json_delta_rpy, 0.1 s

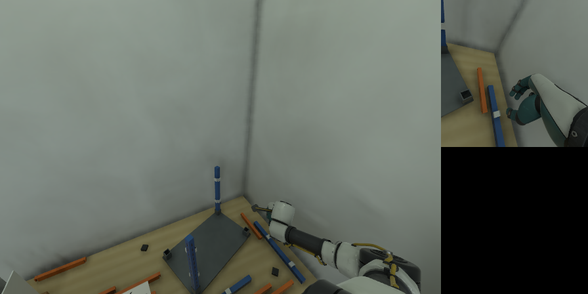R 332 -639 138, 6 -4 -100, 58 -81 7, 26, tips 15 26 124, 23 68 125, 6 68 125, -10 40 66, -21 39 59. Base. Head -42 28. Camera 57 -68 852, 65 -59 -47, -67 -74 0

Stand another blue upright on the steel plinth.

{"arm": {"position": {"x": -4.3, "y": 1.1, "z": -5.3}, "rotation": {"roll": 0.8, "pitch": 0.1, "yaw": -3.9}}}
